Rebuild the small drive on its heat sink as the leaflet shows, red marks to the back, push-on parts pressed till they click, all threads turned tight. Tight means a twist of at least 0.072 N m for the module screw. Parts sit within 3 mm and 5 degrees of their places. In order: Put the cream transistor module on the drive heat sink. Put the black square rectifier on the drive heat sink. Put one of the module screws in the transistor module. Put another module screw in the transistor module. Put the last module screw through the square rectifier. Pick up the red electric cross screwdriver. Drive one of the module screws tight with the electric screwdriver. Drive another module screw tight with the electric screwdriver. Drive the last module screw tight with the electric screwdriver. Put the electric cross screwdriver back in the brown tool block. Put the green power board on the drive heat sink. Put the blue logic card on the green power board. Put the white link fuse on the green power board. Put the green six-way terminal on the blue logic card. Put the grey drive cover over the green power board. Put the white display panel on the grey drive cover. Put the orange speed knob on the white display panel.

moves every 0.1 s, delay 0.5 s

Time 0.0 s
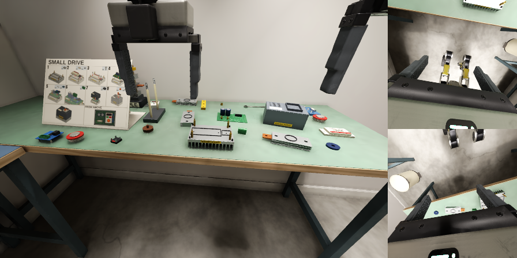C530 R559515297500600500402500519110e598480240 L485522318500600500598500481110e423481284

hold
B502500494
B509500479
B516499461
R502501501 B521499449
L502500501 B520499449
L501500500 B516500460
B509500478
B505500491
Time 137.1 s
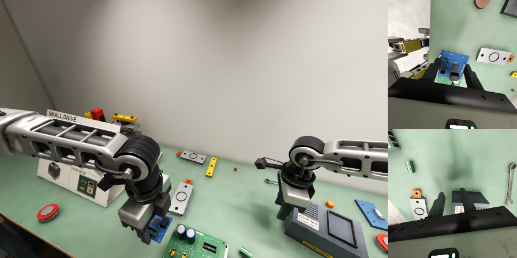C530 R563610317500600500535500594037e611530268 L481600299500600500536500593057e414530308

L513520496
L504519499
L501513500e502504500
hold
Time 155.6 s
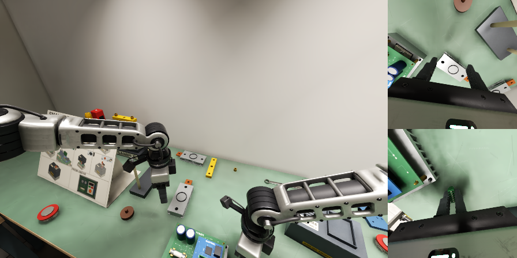C530 R536628298500600500556500583013e596538281 L475610334500600500483500599071e411536307

R486464495500497500500
R476469491500494500500
R463480486500491500500e471485515
R454490483499489500500
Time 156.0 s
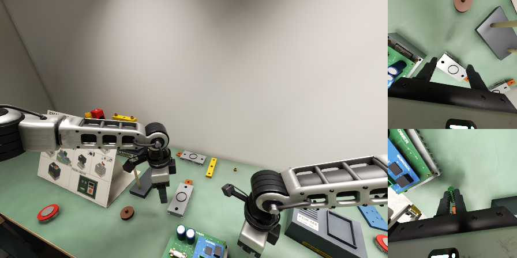C530 R535613298500600500556500583013e599529279 L475610334500600500483500599071e411536307

R453496483499489500500
R459500485500490500500
R471508489500493500500
R483514494500496501500
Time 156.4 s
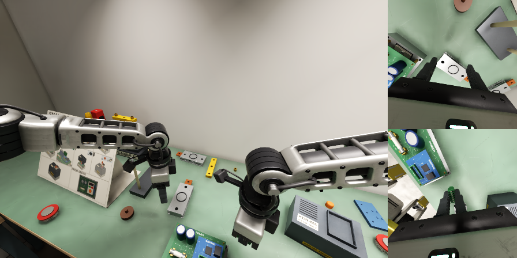C530 R525600294500600500549500587013e592522282 L475610335500600500483500599071e411536307

R493515498500498501500
R498512499
R500507500
hold
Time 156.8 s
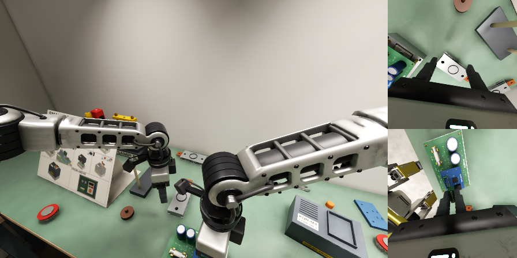C530 R508600288501600500536500593013e576522289 L475610335500600500483500599071e411536307

hold
hold
R500503500
R500506500500501500500
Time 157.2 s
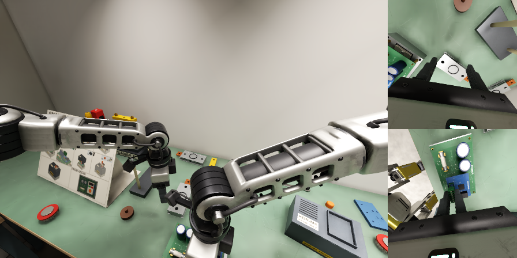C530 R506605287500600500535500594013e574525290 L475610334500600500483500599071e411536307

R500507500
R500505501
R500503500
hold
hold
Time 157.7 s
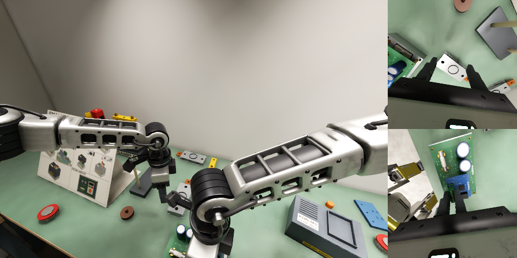C530 R506607287500600500535500594013e574526290 L475610334500600500483500599071e411536307

hold
R500502500
R500504500
R500506500
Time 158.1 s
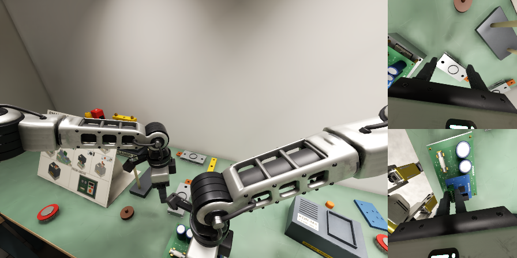C530 R506608287500600500535500594013e574527291 L475610334500600500483500599071e411536307

R500508500
R500511500
R500514500
hold
hold
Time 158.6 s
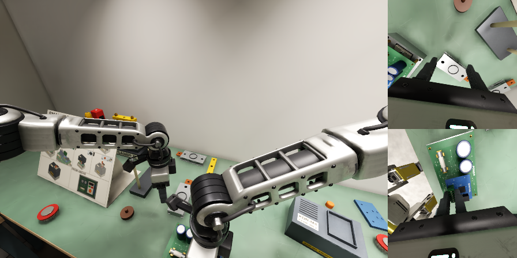C530 R506609288500600500535500594013e573527291 L475610335500600500483500599071e411536307

R500509500
R500506500
R500503500
R500501500
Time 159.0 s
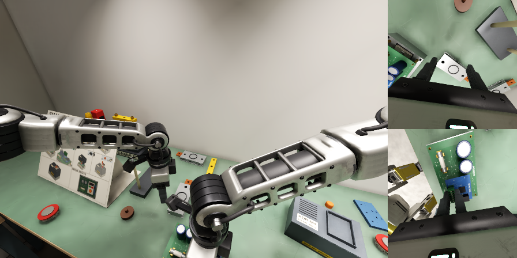C530 R506609288500600500535500594013e573528291 L475610335500600500483500599071e411536307

hold
hold
R500500500500500500513
hold
hold
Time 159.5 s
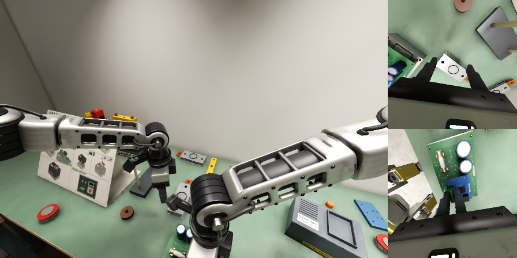C530 R506609287500600500535500594013e574528291 L475610334500600500483500599071e411536307

hold
hold
hold
R500491500
R504482501
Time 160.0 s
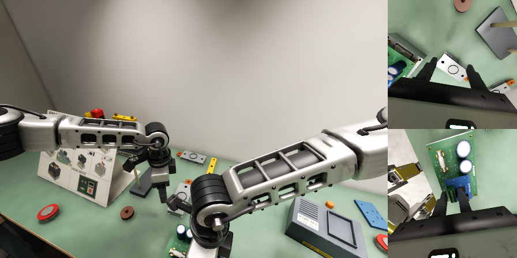C530 R506609287500600500535500594026e574528291 L475610335500600500483500599071e411536307

R520481504500501500500
R538486508500503500500e538487484
R550491510500504500500e548489477
R554493511500505500500
R555494511499505500500
R555495511500504500540
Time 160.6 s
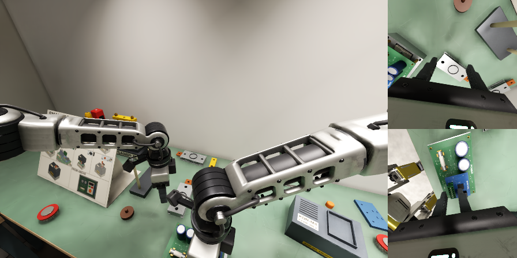C530 R510603288500600500536500593026e578524289 L475610335501600500483500599071e411536307

R555497511500504499540
R554498511500505499540
R555499512500505499539e530502464
R555501512500504500500e525503465
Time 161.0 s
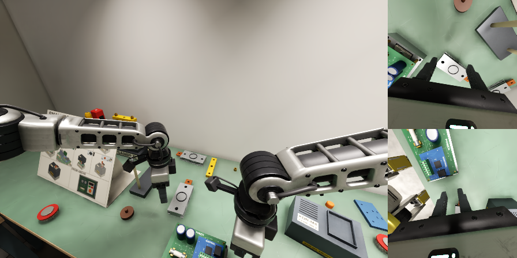C530 R532600293499600500542501591026e599521277 L475610334500600500483500599071e411536307

R555502512500504500500
R555504511500505499500
R555505511500505499500
R554506511500504499500
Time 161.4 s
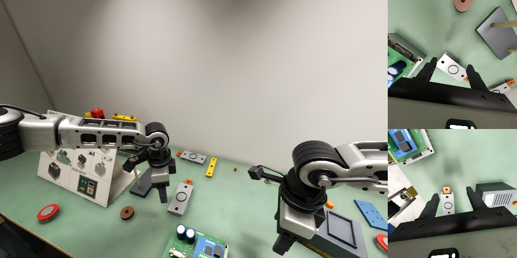C530 R555599297500600500548500588087e614523261 L475610334500600500483500599071e411536307

R550506510500504500500
R545506509500504500500
R535508507500503499500e502503495
R523511505500502499500e500501500
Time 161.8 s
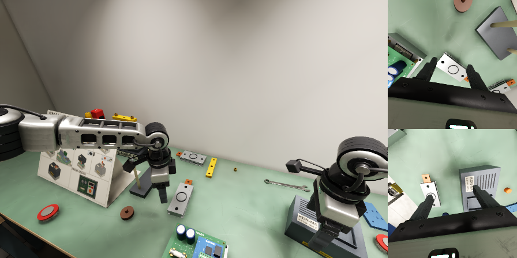C530 R579600302500600500554500584095e623526248 L475610334500600500483500599071e411536307

R511512503
R504511501
R500507500
hold
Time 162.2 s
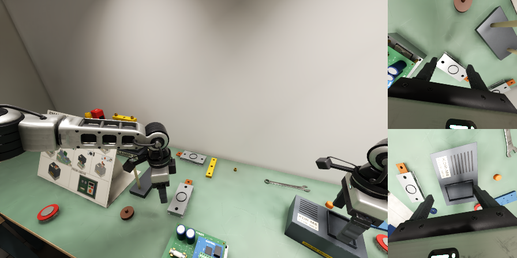C530 R598603306499600499558501581095e625529242 L475610335500600500483500599071e411536307

hold
hold
R500504500
R500509500
